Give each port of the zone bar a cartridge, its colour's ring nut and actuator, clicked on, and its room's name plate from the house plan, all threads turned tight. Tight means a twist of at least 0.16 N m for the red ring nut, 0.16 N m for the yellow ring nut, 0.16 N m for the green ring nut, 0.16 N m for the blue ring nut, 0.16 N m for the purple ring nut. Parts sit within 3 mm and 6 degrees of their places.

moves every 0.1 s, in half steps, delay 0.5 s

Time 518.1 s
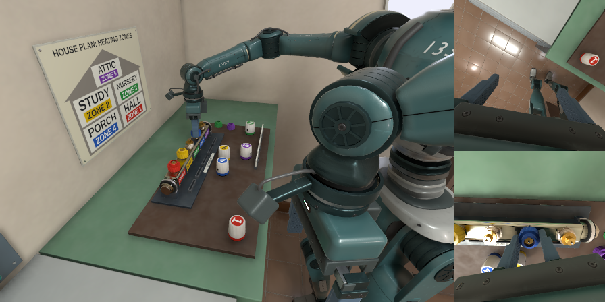C532 R476606443499600499516501599036e544533473 L530574293499600500494499600110e582488248

R500500500501616498500
R500500500501618498500
R500500500501616498500
R500500500501616498500e499492497
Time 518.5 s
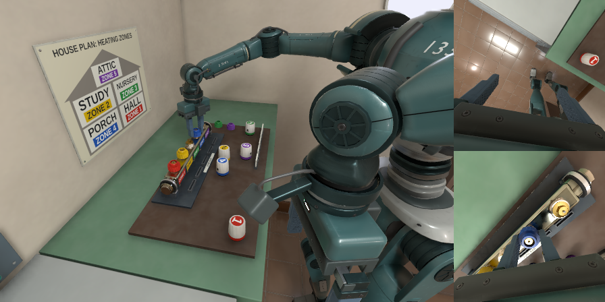C532 R476606443499600499584502554036e544533473 L530574293499600500494499600110e582487248

R500500500501616498500
R500500500501616498500
R500500500501616498500
R501500498499618497500
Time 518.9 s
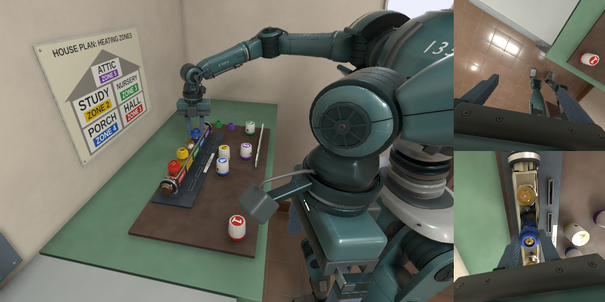C532 R476606443499600499597501474036e544533473 L530574293499600500494499600110e582487248

R501500498498616499500
R501500498498614499500
R501500498498616499500e500492500
R501500498498618499500
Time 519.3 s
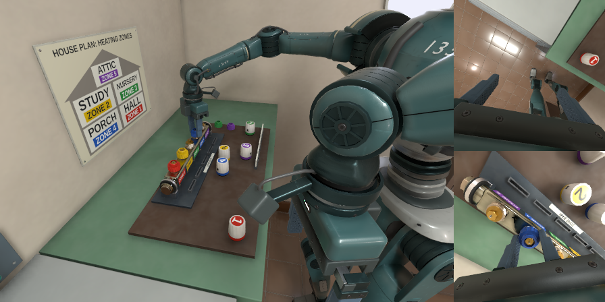C532 R476606443499600499546500411036e543532472 L530574293499600500494499600110e582487248

R501500498498616499500
R501500498498614499500
R501500498500616500500
R501500498500618500500
